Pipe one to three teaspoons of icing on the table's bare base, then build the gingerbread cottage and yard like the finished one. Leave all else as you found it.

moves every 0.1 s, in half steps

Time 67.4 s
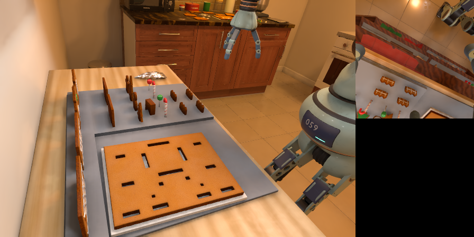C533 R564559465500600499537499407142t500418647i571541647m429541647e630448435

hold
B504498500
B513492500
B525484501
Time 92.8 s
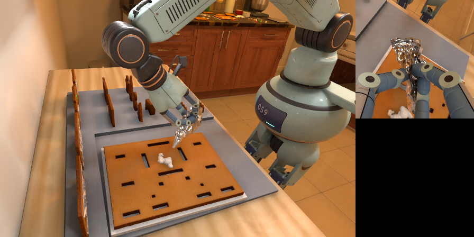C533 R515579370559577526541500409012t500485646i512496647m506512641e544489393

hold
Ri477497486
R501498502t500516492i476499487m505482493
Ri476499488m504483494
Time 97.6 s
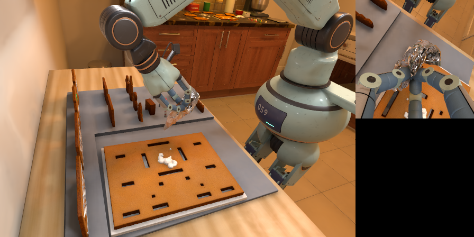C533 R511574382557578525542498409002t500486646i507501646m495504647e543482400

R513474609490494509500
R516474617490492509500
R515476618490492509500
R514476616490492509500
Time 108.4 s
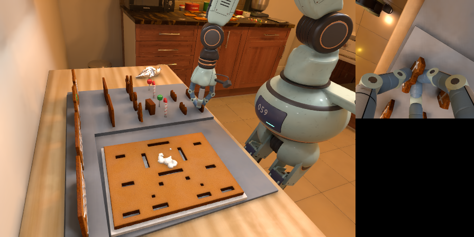C533 R531601430500600499407500462006t500487646i508507644m493507645e557455430

hold
Ri496494497m504493496
R500498500t500509496i498494498m503493497
R500480500t500508496m502494497
R500460493500504500500i499495498m501494498
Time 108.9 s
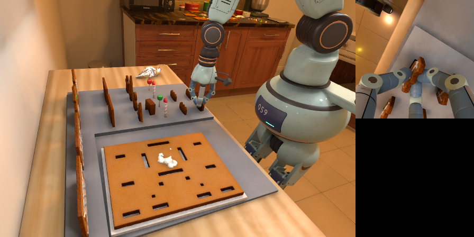C533 R531598430500600499407500463006t500487647i508506645m493506645e559454430

R504456466499516498500
R506462438499530498500t500507496i496496497m504496497
R507474413497542499500t500508496i495496497m505496497
R509488400496548498500t500509496m506495496
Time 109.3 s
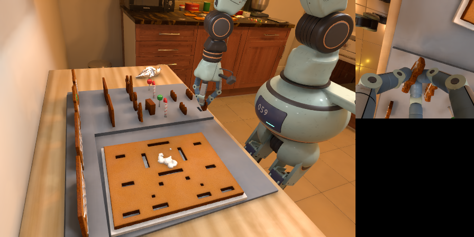C533 R532592418500600499402500482006t500487646i508506644m493506644e567449425

R511496391496552498500t500510496i493494496m507494496
R511498388496554498500m507493495
R510498387496556498500
R510500387495556496500i495495496m506494496
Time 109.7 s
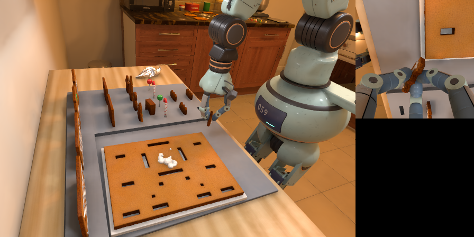C533 R535591391501600497404501527005t500487647i507506644m493506644e569450413

R510500387495556496500t500508496i496495497m504495497
R509498388495554496500i497496498m503495498
R510498387495556496500t500507496i498496498
R510500387497556495500t500507497i498496499m502496498
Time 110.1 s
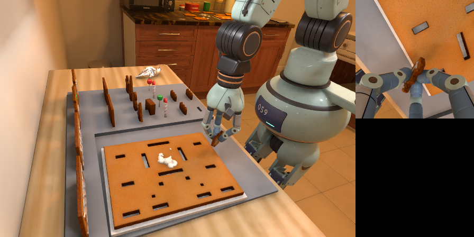C533 R537590367502600495423505564006t500487647i508506644m493506645e571453402

R510500390497554495500
R510500390497554495500
R510502397498550497500
R509508410496546498500t500506497i498496498
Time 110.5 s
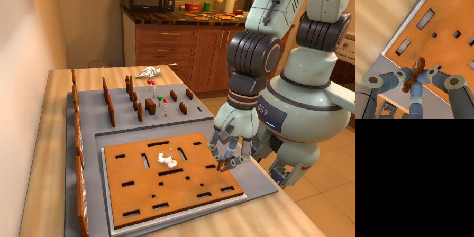C533 R539591344502600493453507588006t500487647i508506645m493507644e572458391

R507516435496532498500i499497498m501496499
R503520462498520497500i499497499
R500514483
R499506496498502501500i498496499
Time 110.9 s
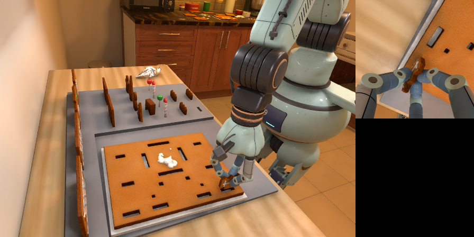C533 R540594336503600492465508593006t500487647i508507645m493507645e571463385

Ri498496498m502495498
hold
Ri499497498m502497498
R501502504500502500500
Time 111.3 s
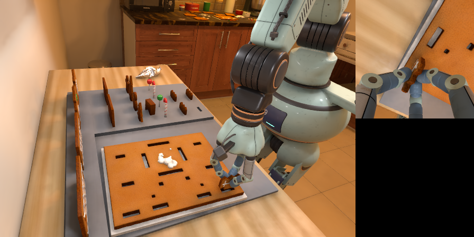C533 R540594336502600492465509593006t500487647i508506644m493506644e571463385

R502506506
R502508503t500507497i496496498m504495498
R501508502t500509496i495495497m505494497
Ri494495497
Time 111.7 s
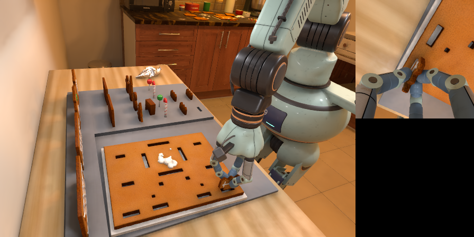C533 R540596337502600492466508594006t500487647i508506644m493506645e571464384

Ri495495497
Rt500508496i496496497m504495497
Rt500507497i497496498
Ri498497498m502496498
R500500500501500502500t500506497i498497499
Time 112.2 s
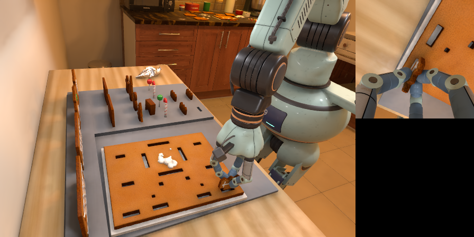C533 R540596337502600492466508594006t500487647i508507644m493507645e571464384

R500502500
R500504500
R500508500
R500510500
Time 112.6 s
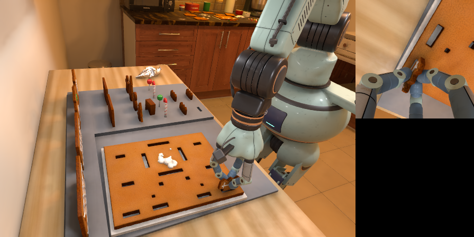C533 R540597337501600492466508594006t500487647i508507645m493507645e571464384

R500510500
R500510500
R500510500
hold
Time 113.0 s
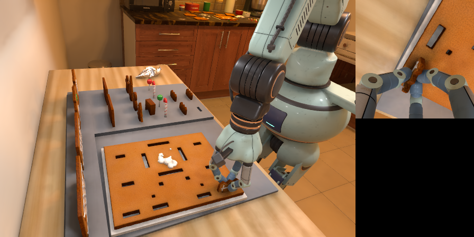C533 R540599337501600492466508594006t500487647i508507645m493507645e570466383

hold
hold
Rt500503499i499498499m501498499
Rt500499500i499500500m501500500
Rt500498500i502501500m498501500
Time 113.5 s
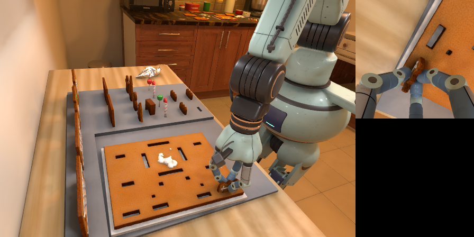C533 R540599337501600492466508594008t500485647i508507645m493507645e570466383

Rt500496499i504502500m496502500
Rt500490499i511505500m489505500
Rt500486499i515507501m484507501
Rt500489500i513506502m487506502
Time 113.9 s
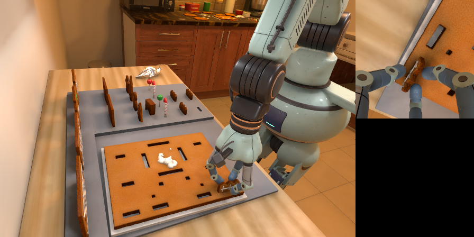C533 R540599337501600492466508594031t500474646i518512645m482512645e570466383

Rm491504502
Rt500499500
hold
Ri501500500m499500500
hold
R499488503
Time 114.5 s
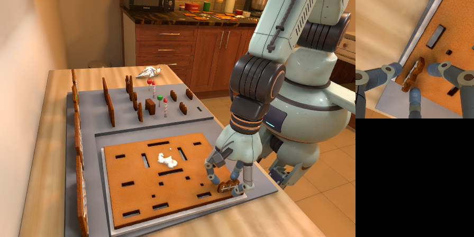C533 R540599337501600492466508594041t500471646i524514646m476514647e570466383

R499466506500498500500
R495452525501490502500
R491452554501478502500
R488464586501468502500
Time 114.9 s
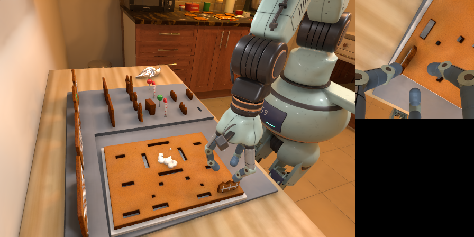C533 R539592341501600492461507592041t500471646i524514646m476514647e572459389

R484482605502460503500
R482496613504454502500
R481500619504452502500
R481502619502454503500
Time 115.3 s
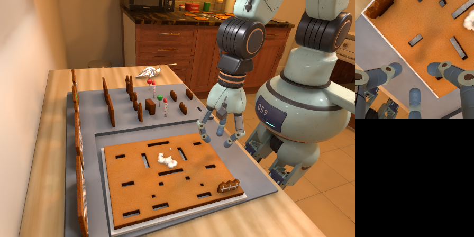C533 R535588367501600494431505572041t500471646i524514646m476514647e571452402

R480502620503452505500
R481502622505452504500
R482502620504452502500
R483504618504452502500
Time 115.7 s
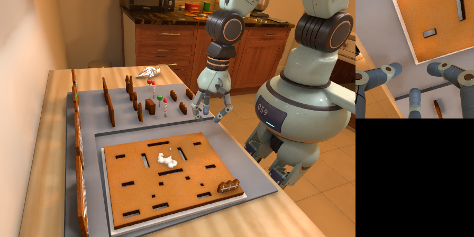C533 R531588394501600495410503543041t500471646i524514646m476514647e569449414

R480504620504452502500
R481502619506454501500
R481502619506452501500
R481502619504452502500
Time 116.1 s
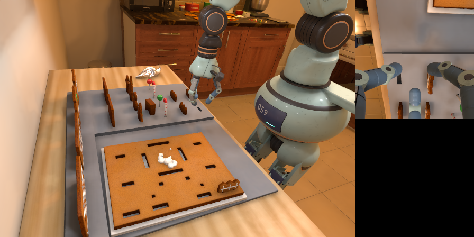C533 R527589420501600497400501509041t500471646i524514646m476514647e567449426

R481502622504452502500
R480504617506454501500
R482508609506456501500
R486514589506464501500
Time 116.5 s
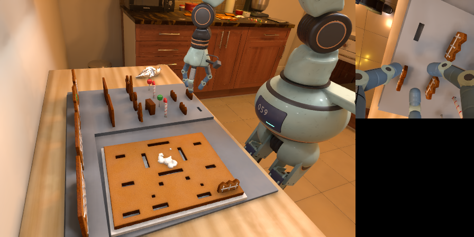C533 R523590445500600499403500474041t500471646i524514646m476514647e564450438

R490522560503476501500
R492520532503486501500
R495510513
hold
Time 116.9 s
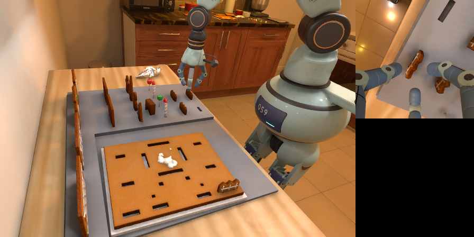C533 R522593454500600500407500463041t500471646i524514646m476514647e560453443

hold
R499522498t500505500i495497500m505497500
R496540498t500511500i490494500m510494500
R496542498t500511500i490494500m510494500
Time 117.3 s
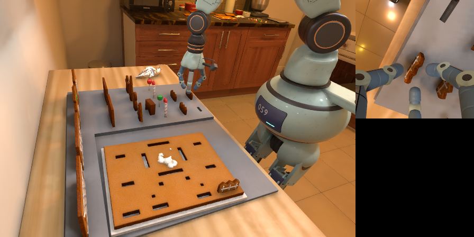C533 R521598454500600500407500463033t500476646i521512647m479512647e557456443

R500530500t500511500i490494500m510494500
R500516500t500502500i497498499m503498499
R500506500t500505498i493496496m508495496
Rt500501500i499499499m502499499
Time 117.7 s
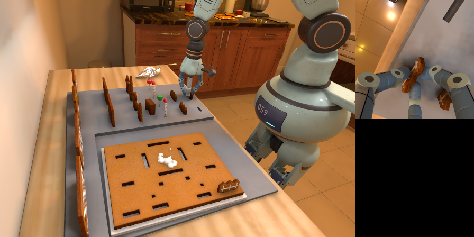C533 R521602453500600500407500463014t500484646i512507646m488507646e554459444

Rt500504499i495497498m505497498
Rt500507497i492495496m508495496
Rt500509496i489493495m510493495
Ri491494495m509494495
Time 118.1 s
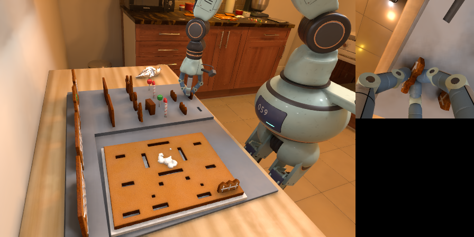C533 R521602454500600500407500463006t500486646i507506644m493506644e554459444

hold
hold
R500478500
R502458492500504500500
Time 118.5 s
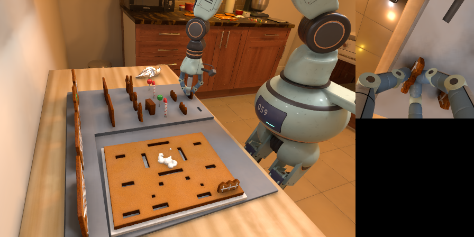C533 R521600454500600500407500463005t500486646i507505644m493505644e555457444

R503454464500514500500
R503460433499524498500
R503474408499534498500
R503486394497540499500
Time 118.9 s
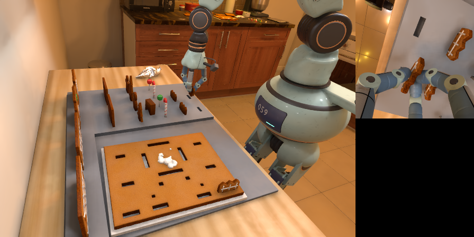C533 R522592441500600500402500479005t500486646i507505644m493505644e562452436

R503492387496542498500
R503494382496544498500
R501496384496544498500
R502496385496544498500
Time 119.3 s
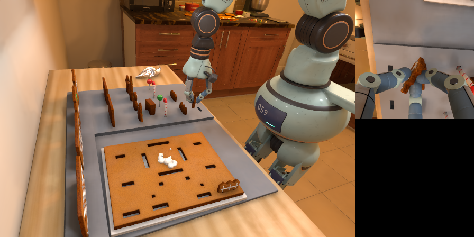C533 R523590416501600499401501512005t500486646i507505644m493505644e564451424

R503496382496544498500
R503494382494544499500
R504494384496544498500
R503496382496546498500
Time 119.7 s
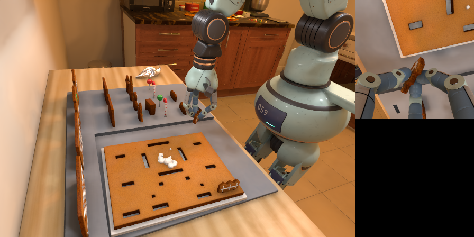C533 R524589390502600497410503544005t500486646i507505644m493505644e565453412

R503496382496544498500
R504496384496544498500
R504494384496544498500
R504496384497544495500
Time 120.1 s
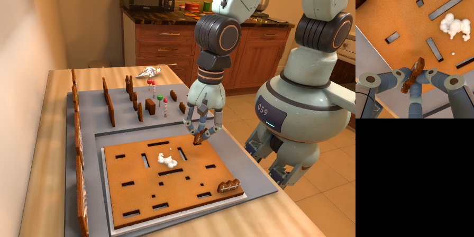C533 R525588364502600495430505571005t500486646i507505644m493505644e566457400

R502496385497544495500
R501498388498544497500
R503508397496540498500
R502520414496532498500
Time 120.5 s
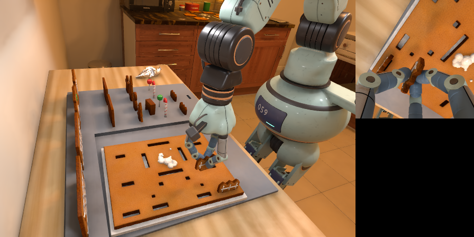C533 R525588340503600493456507589005t500486646i507505644m493505644e566464389

R501532444499522498500
R500536471499512498500
R499524488
hold
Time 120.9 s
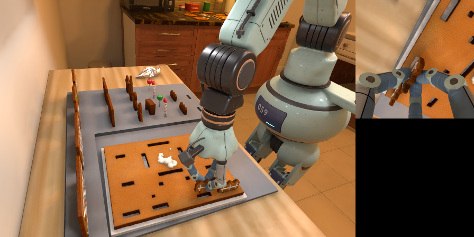C533 R526595332504600493466508594005t500486646i507505644m493505644e564470383

R501500502498500501500
hold
hold
R500504500
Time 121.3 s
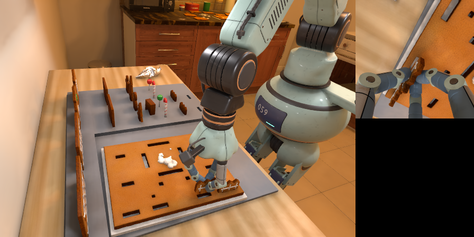C533 R526594332503600492466509594005t500486646i507505644m493505644e565470383

R500508500
R501510502
R500508500
R500504500
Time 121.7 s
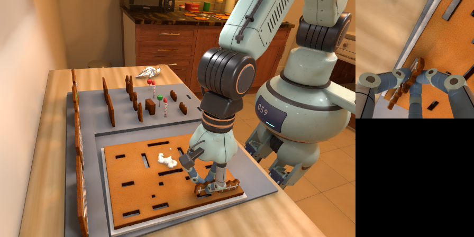C533 R526596332503600492466509594005t500486646i507505644m493505644e564471383

hold
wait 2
R498502501
R500504500
R500506500
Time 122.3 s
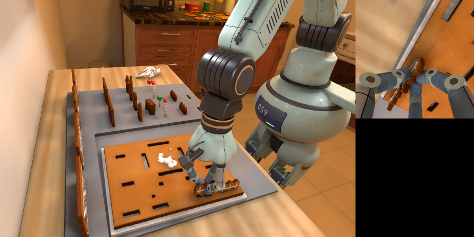C533 R526597332503600492466509594005t500486646i507505644m493505644e564471382

R500508500
R500510500
R500510500
R500510500
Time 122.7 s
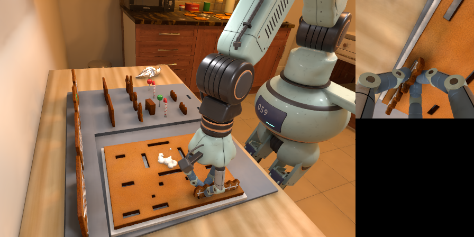C533 R526599332503600492466509594005t500486646i507505644m493505644e563473382

R500508500
hold
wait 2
Rt500506497i496496497m504496497
Rt500498499i505501500m495501500
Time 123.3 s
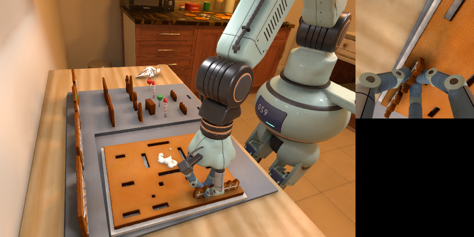C533 R526600332503600492466509594005t500486646i507505644m493505644e563473382

Rt500489500i514507502m486507502
Rt500486501i517509503m482509503
Rt500487501i516508503m484508503
Rt500494500i509504501m491504501
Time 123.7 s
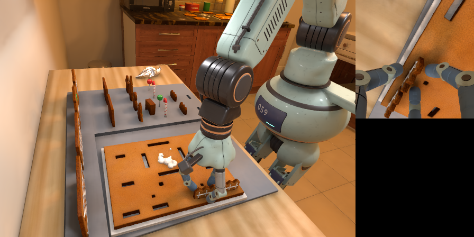C533 R526600332503600492466509594039t500472646i523513646m477513647e563473382

Rt500499500i504502500m497502500
hold
hold
R500498500
R499486503
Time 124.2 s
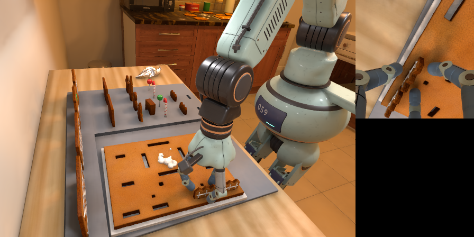C533 R526599332503600492466509594041t500472646i525515646m475515646e563473382

R499466506500498500500
R496454527500488500500
R493454558501472502500
R491466586502456503500
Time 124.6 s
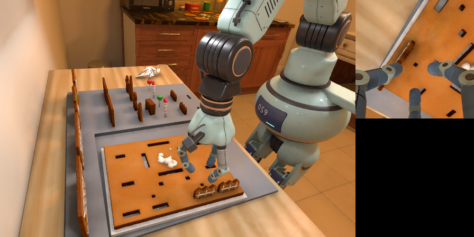C533 R525590341503600492452508587041t500472646i525515646m475515646e565466387

R488482607502446506500
R486496615503442505500
R486500618503440505500
R485502621502438503500
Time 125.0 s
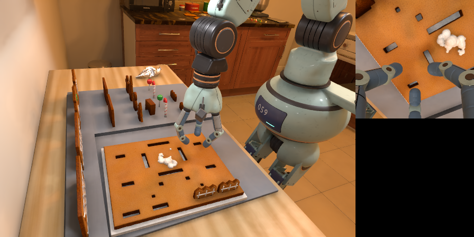C533 R521589366502600494419505558041t500472646i525515646m475515646e565458400

R486502623504438502500
R485502621505438504500
R485502621505438504500
R487502620505438504500
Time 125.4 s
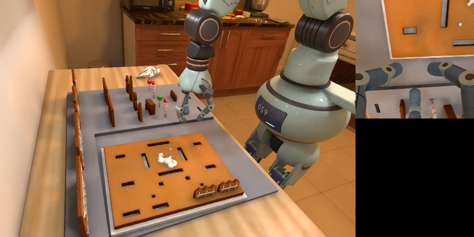C533 R518589393501600497401502516041t500472646i525515646m475515646e563455412

R487502620504440502500
R486504618504440502500
R486508611504444502500
R489514587504454502500
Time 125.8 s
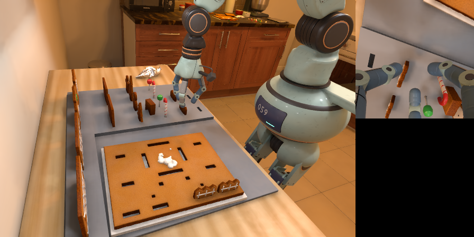C533 R515590418500600498404500473041t500472646i525515646m475515646e561453424

R492522559506468501500
R495522532504484499500
R498510511503494501500
hold
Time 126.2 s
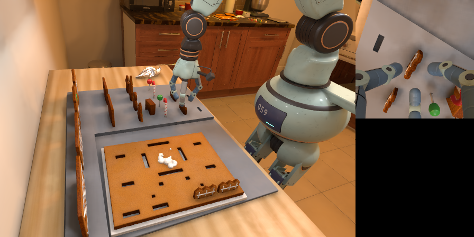C533 R514594424500600500407500463041t500472646i525515646m475515646e558455427

R500500500500500500500
hold
hold
hold
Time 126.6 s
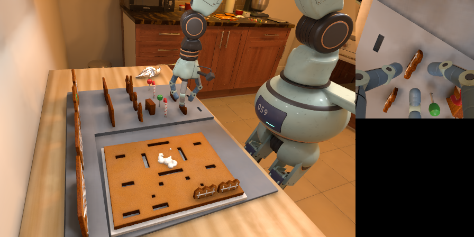C533 R514594424500600500407500463041t500472646i525515646m475515646e558455427

R502518499t500511500i491495500m510494500
R502536499
R500538500t500512500i490494500m510494500
R498530501t500505500i491495500m505497500
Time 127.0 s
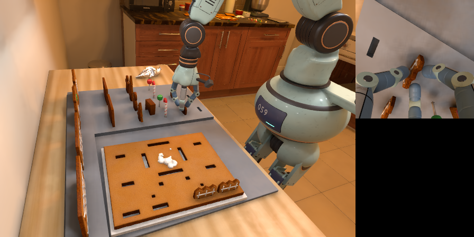C533 R515600424501600500407501463020t500483647i517510646m485509647e554459427

R500516500t500505500i496498500m504497500
Ri496498500m504497500
Rt500503499i497498499m503498499
Rt500506497i493495496m507496496
